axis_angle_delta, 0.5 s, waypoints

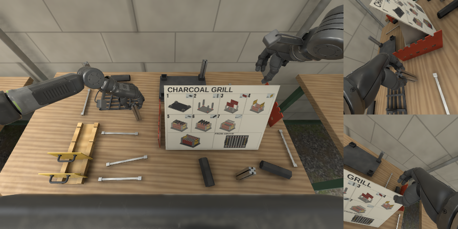R 439 -300 1102, 0 0 -100, 100 -9 0, 40, tips 15 19 125, 24 74 125, 6 74 125, -10 40 66, -22 39 59. L 453 168 894, 0 0 -100, -30 96 0, 22, tips 15 -26 125, 24 -64 126, 6 -63 126, -10 -40 66, -21 -39 60. Base. Head 0 58. Camera 61 0 1457, 53 0 -85, 0 -100 0

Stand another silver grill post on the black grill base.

right gripper: 4.1; thumb: 0.0 0.0 0.0; index: 0.0 0.0 0.0; middle: 0.0 -0.1 0.0; ring: 0.0 0.0 0.0; little: 0.0 0.0 0.0
left position: 0.0 0.0 0.0; gripper: 0.4; thumb: 0.2 -1.9 -0.6; index: -0.1 1.0 -0.3; middle: -0.1 1.0 -0.4; ring: 0.0 0.0 -0.3; little: 0.1 0.0 -0.3
base: 0.0 0.0 0.0
